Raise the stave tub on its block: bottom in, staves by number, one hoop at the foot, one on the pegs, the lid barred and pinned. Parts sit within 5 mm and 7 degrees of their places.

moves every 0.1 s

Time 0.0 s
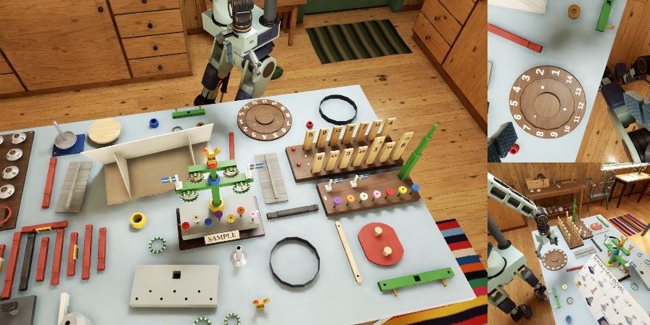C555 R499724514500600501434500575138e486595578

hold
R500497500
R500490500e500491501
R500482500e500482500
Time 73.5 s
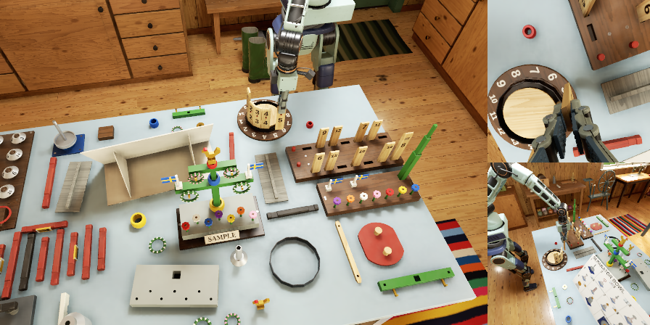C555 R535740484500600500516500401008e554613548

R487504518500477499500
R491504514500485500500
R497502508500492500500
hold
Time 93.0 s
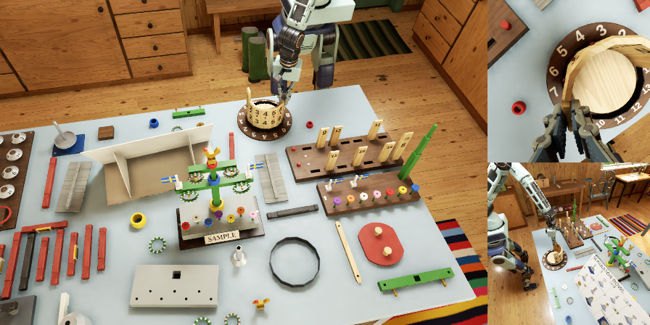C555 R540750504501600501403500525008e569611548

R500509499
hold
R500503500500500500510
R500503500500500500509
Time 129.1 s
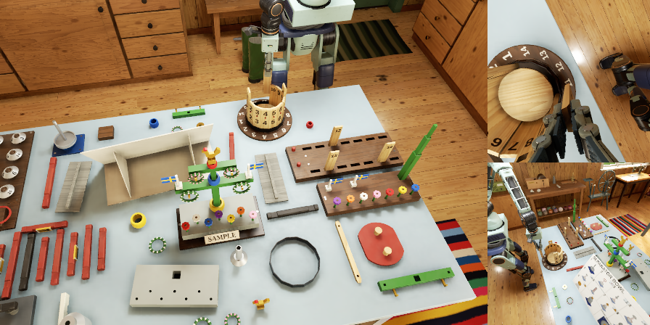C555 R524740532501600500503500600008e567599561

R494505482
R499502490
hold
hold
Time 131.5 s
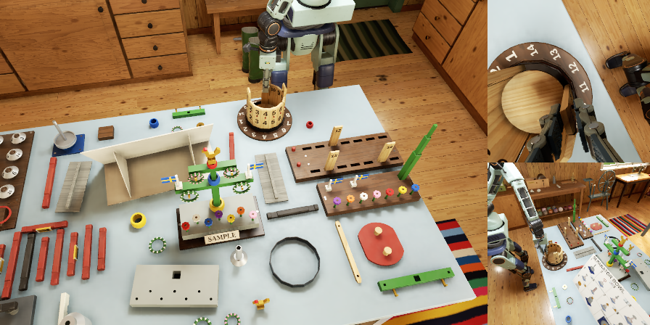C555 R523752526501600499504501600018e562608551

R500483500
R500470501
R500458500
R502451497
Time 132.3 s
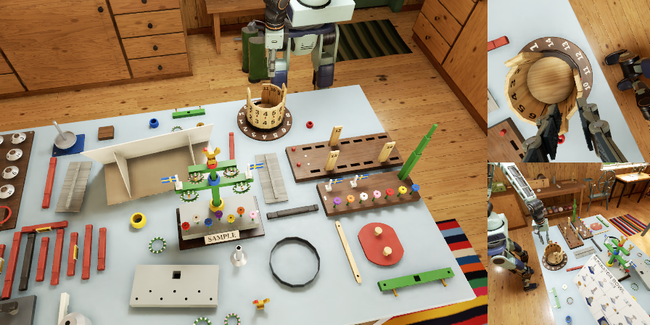C555 R529726518501600499502501600026e574597564

R532508453500496500500
R534511450500496500500
R533511450500497500500
R533511450499497500500
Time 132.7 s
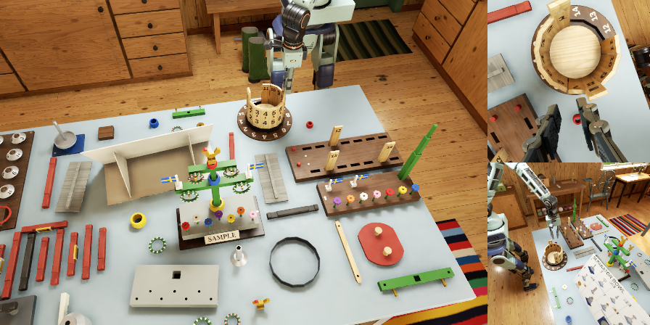C555 R543729497500600500496500600026e581605553

R534511450499496499500
R533511452499496499500
R532511452499496500500
R532511451499496500500e514533477
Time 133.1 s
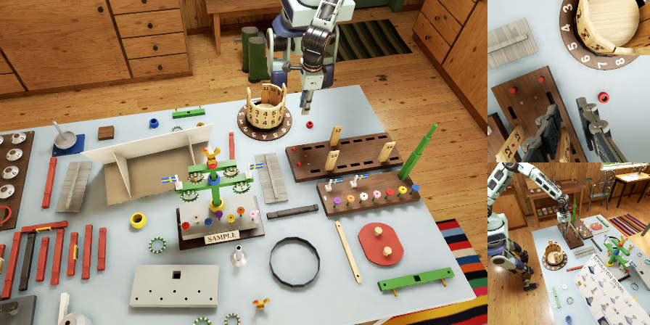C555 R557734475501600500490500600026e587617543

R533511450499496500500
R533511450499497500500
R531511452498497500500
R529510455498497500500
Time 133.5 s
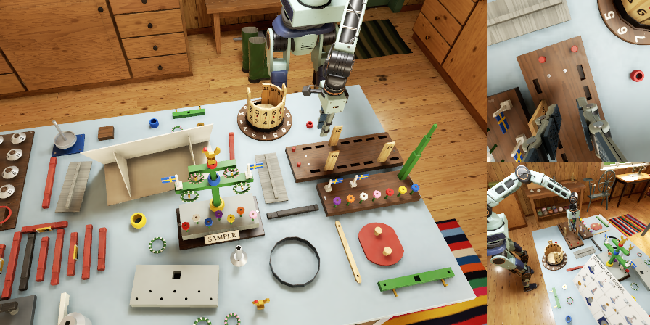C555 R572739453500600500485500599026e591636532

R525509460499497499500
R518507471499498499500
R509504483499499500500
R504501492
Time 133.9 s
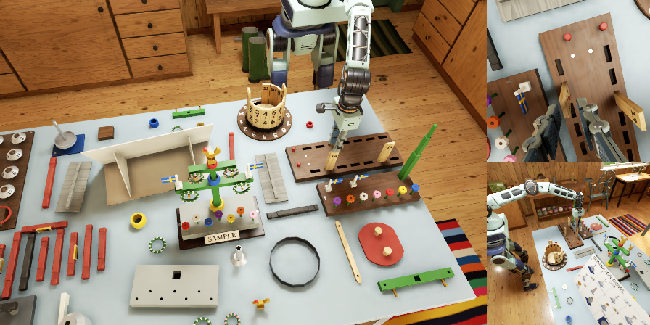C555 R581742441500600501482500598026e588653526

hold
hold
hold
R500505499
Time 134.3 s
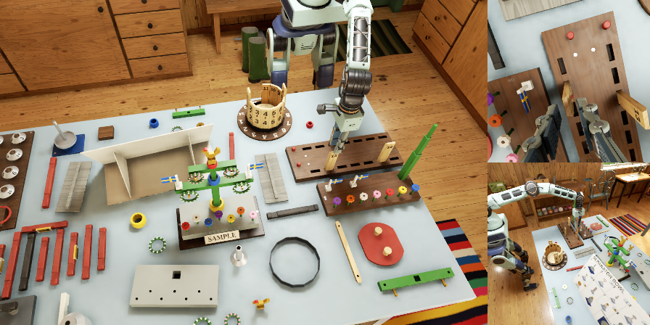C555 R581742440500600500482500598026e588654526

R501511499500499500500
R501518499
R501521499
R500520500
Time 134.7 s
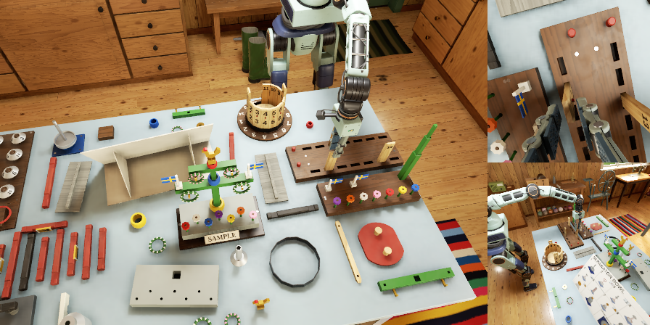C555 R581750440500600500481500598026e588658525

R500514500
R500507500
hold
hold
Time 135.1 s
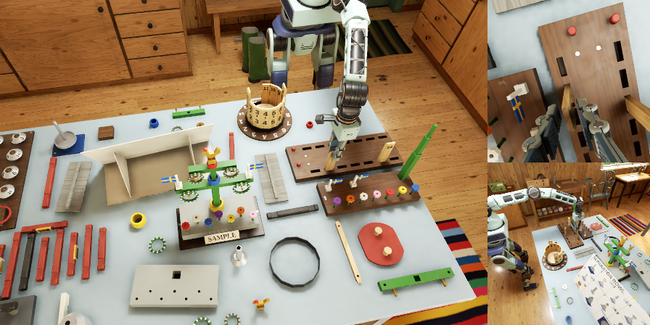C555 R581753440500600500481500598026e587660525

R500500500500500501474
hold
hold
hold
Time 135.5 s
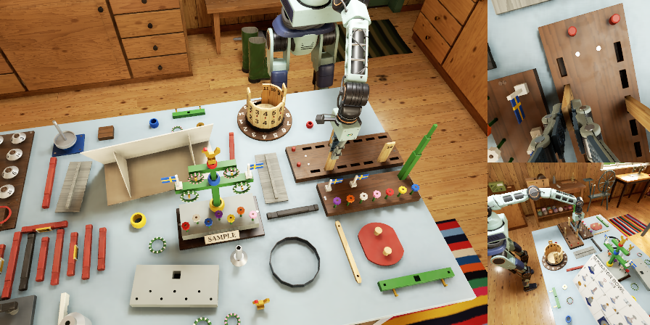C555 R581753440500600500481500598009e588660525

hold
hold
hold
hold
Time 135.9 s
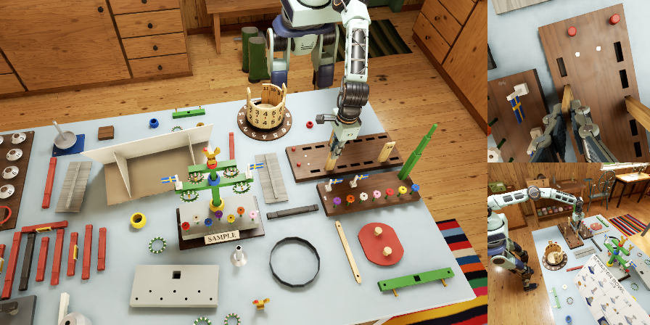C555 R581753440500600500481500598008e588660525

R500492500
R500482500
R500467500
R500454500
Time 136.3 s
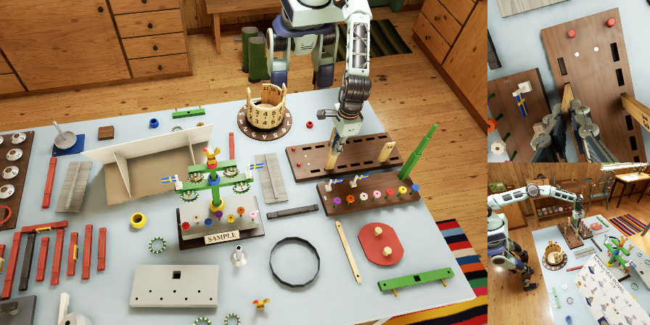C555 R581746440500600500481500598008e588656525

R499442501
R497440504
R490446514501499500500
R481455525501498500500
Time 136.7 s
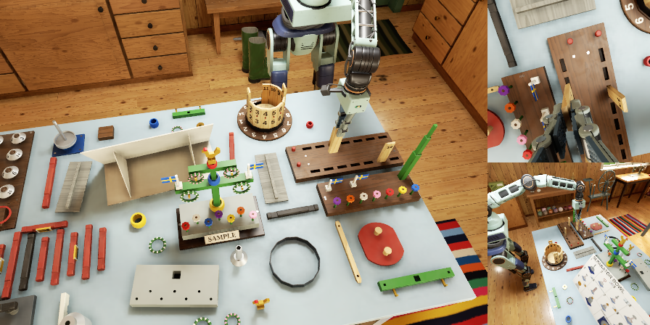C555 R579721442500600500480500598008e588641530

R472470537500497500500
R465483546500497500500e504447531
R462491550501497500500
R463494550502497500500
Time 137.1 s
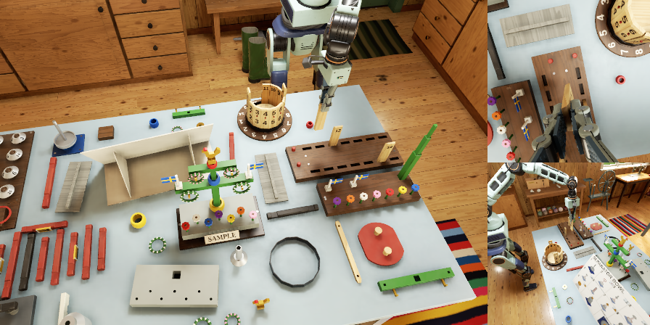C555 R565711461501600498476502597008e588618543

R462495550502497501500
R461494550501497501500
R461494550501497500500
R462494550501497500500
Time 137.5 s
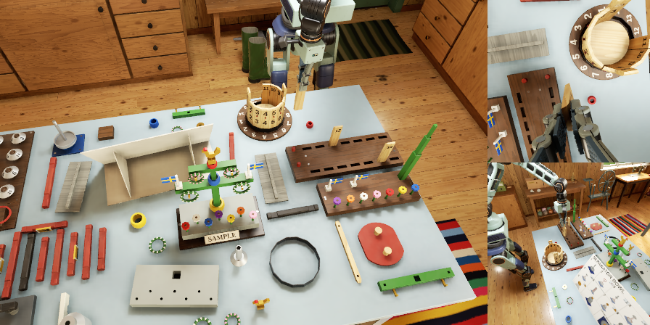C555 R548709482500600499471501596008e583603556

R462494550501496501500
R462493550501496501500
R462494550501497500500
R461494550501497500500
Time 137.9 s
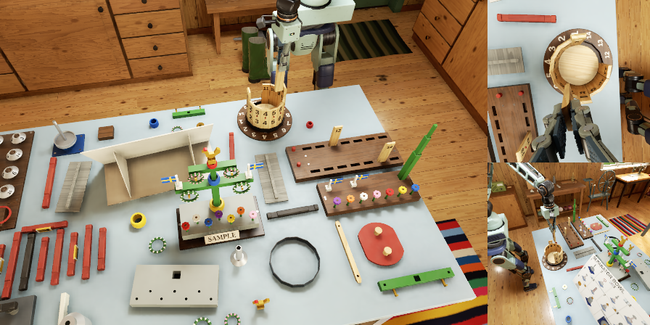C555 R532706504500600499466501594008e576594568

R462496549501497500500
R464500547501497500500
R470514538501497500500
R478529526
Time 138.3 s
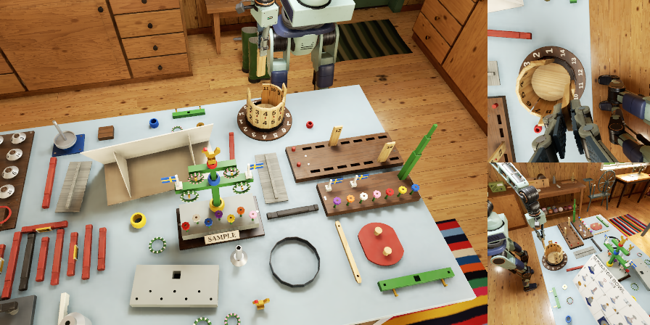C555 R516708524501600499462502592008e569590576

R489546511501499501500
R497557501501499501500
R501557496500499500500
R502552496
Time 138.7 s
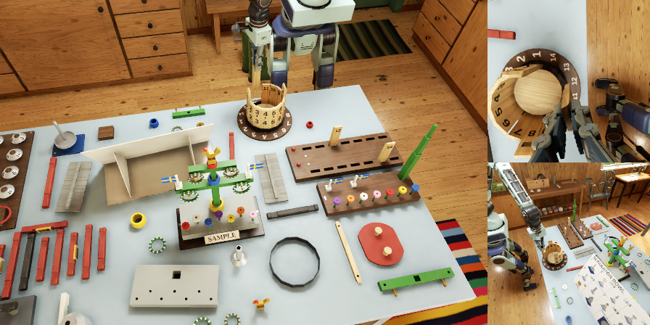C555 R514730527501600501460500592008e564598563

R501537496
R501522497
R501510498
hold
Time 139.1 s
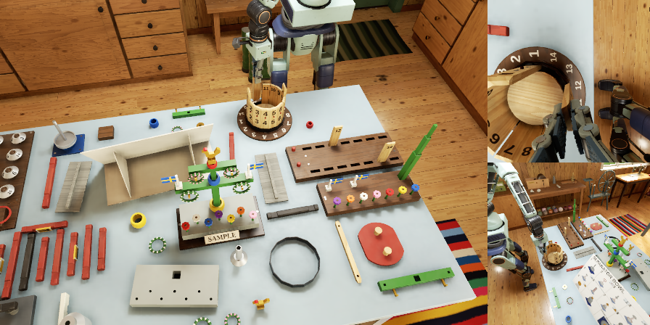C555 R514742526501600500460500592008e560604557

hold
hold
R502502499
R504505497
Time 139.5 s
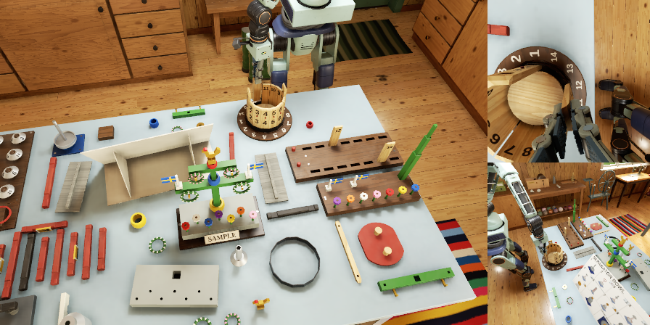C555 R514742525501600500460500592008e560604557

R505508496
R504509496
R502509498499500500500
R500509500
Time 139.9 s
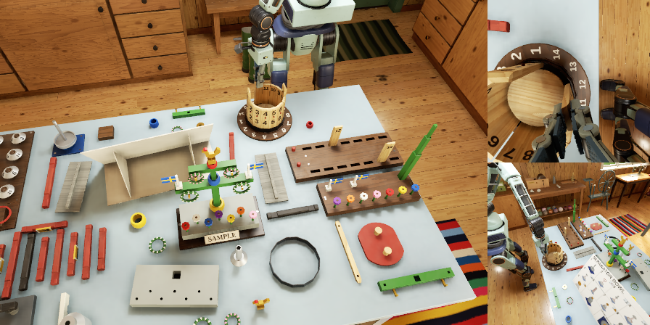C555 R516746524500600499460501592008e559606555

R500511500
R501513500
R500512500
R500509500
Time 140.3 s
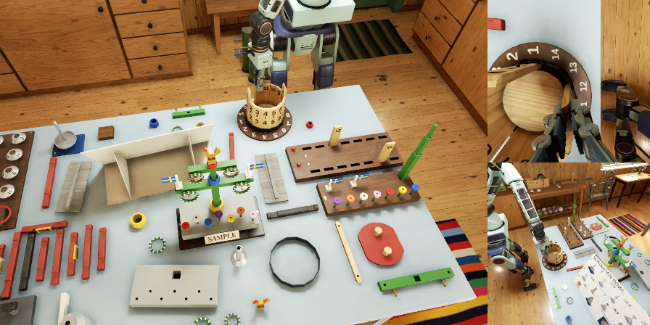C555 R516751524500600499460501592008e557608552

R500505500
R500502500500500500510
R500502500500500500509
hold
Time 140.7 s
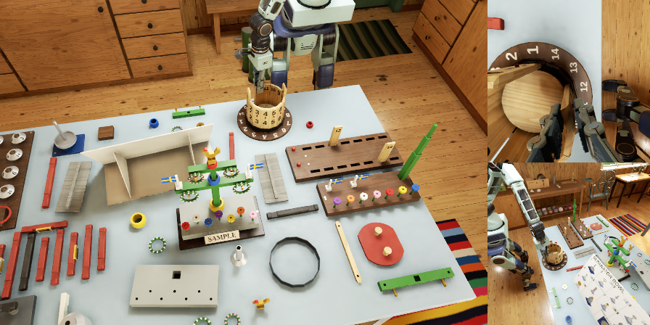C555 R516752524500600499460501592018e556609552

hold
hold
hold
R499492500500500500508e507497501
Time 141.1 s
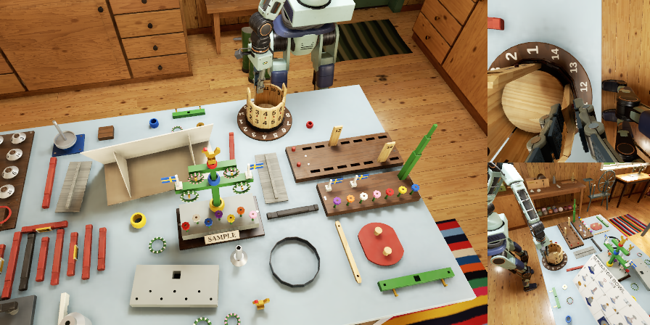C555 R516752524501600499460501592018e556609552

R499482500e511491505
R501468500e514483514
R501455500e518477523
R504450497e521477526
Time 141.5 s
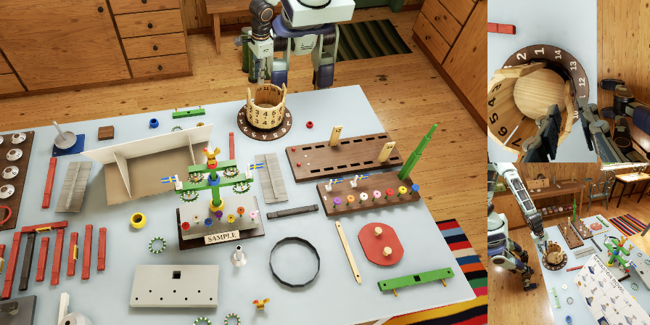C555 R516736524500600498460502592026e563602558

R511454493501501500500e521481523
R523470483501502500500
R535488473501503500500
R545501465501504500500
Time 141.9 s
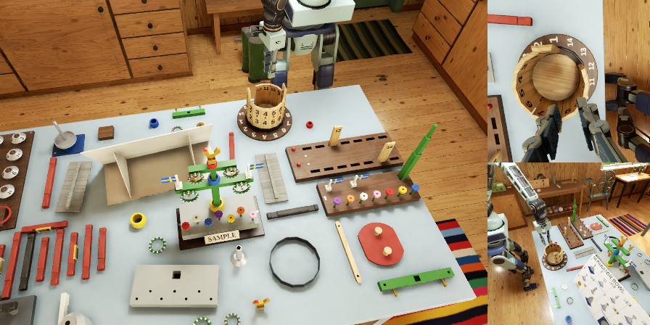C555 R528725515500600499464501593026e572597564

R550508463500504500500
R551510462500504500500
R550510462500504500500
R550510463499504500500
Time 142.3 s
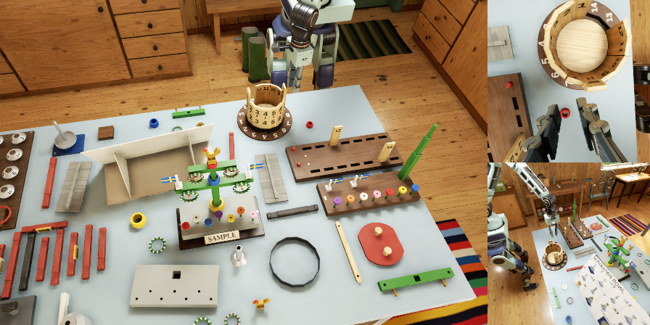C555 R550729499500600500470500595026e583602557

R550509463499504499500
R550509463499504499500
R549509463499504500500
R549509463499504500500
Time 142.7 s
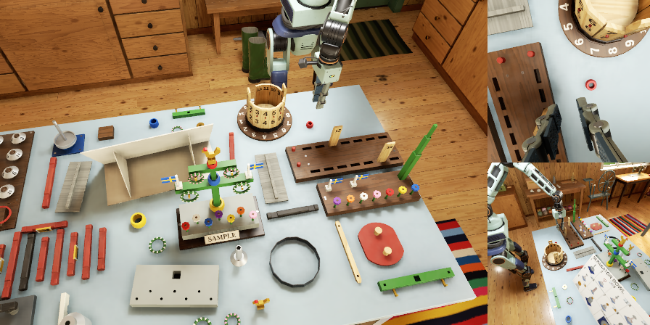C555 R571733483499600500476500597026e594610551

R549510464500504499500
R543514468500504499500
R533517475499503500500
R520517486499501500500
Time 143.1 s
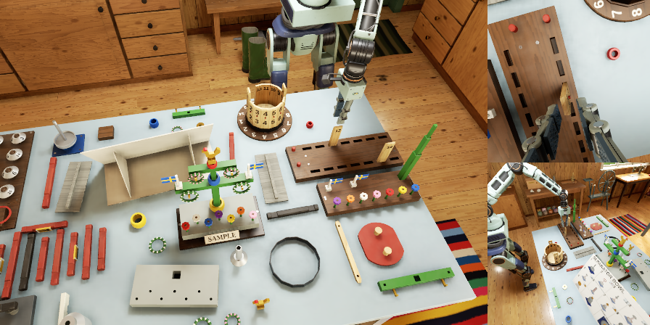C555 R588740470499600500481500598026e603622544

R508515494
R500509498
R499503500
hold
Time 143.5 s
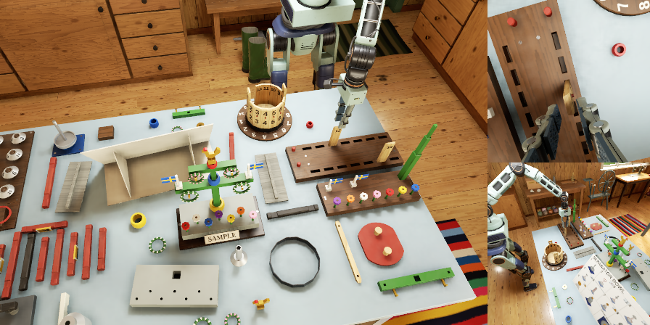C555 R589743470500600500480500598026e604625542

hold
R499505500
R499511500
R499518500501501500500
